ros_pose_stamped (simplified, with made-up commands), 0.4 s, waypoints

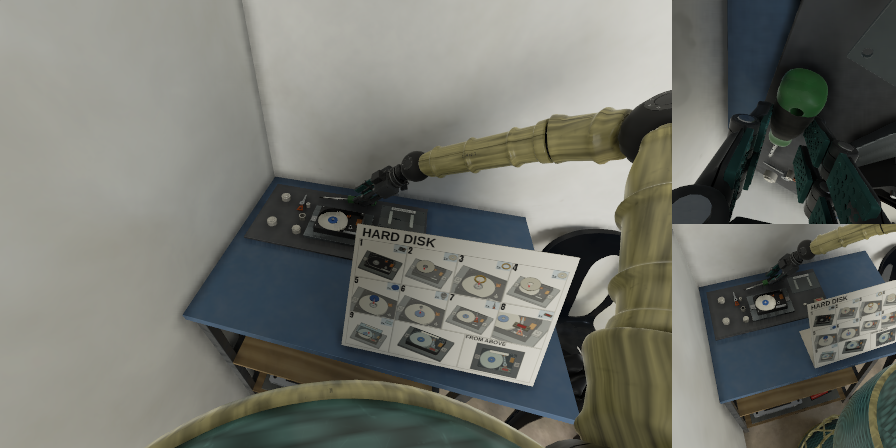R 879 -204 48, 39 55 -74, -92 29 -26, 31. Base. Head -8 46. Camera 131 -12 700, 69 -9 -72, -13 -99 0
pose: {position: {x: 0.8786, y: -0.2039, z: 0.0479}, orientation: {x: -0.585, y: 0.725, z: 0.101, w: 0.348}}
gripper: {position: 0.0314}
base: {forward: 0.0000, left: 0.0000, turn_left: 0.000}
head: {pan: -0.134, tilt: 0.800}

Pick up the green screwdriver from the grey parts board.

pose: {position: {x: 0.8781, y: -0.2040, z: 0.0728}, orientation: {x: -0.598, y: 0.720, z: 0.099, w: 0.337}}
gripper: {position: 0.0000}
base: {forward: -0.0001, left: 0.0000, turn_left: 0.000}
